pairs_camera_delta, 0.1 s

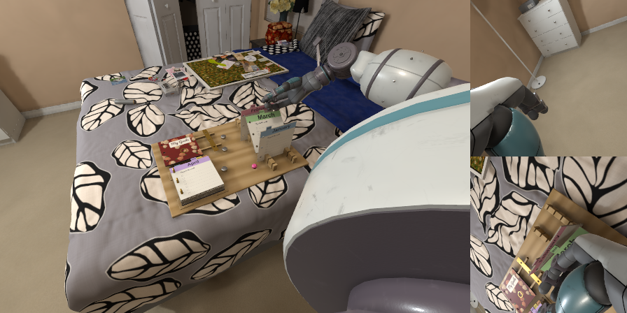R 118 -200 734, -94 33 -11, 1 32 95, 14, tips 21 41 153, 34 75 154, 9 75 154. L -712 202 115, 0 71 71, 87 35 -35, 119, tips 22 14 152, 30 -130 154, 6 -130 154. Base. Head -60 45. Camera 1298, 0 -71 -71

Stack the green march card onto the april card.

R: position x=+59 y=-22 z=+28 rotation rx=+4.1 ry=-1.7 rz=+2.4 grip=-1 thumb thumb_x=+0 thumb_y=+0 thumb_z=+0 index index_x=+0 index_y=+0 index_z=+0 middle middle_x=+0 middle_y=+0 middle_z=+0 | L: position x=+0 y=+0 z=+0 rotation rx=-0.1 ry=+0.0 rz=+0.0 | base forward=+0 left=+0 turn_left=+0.0 | head pan=+0.1 tilt=+0.0
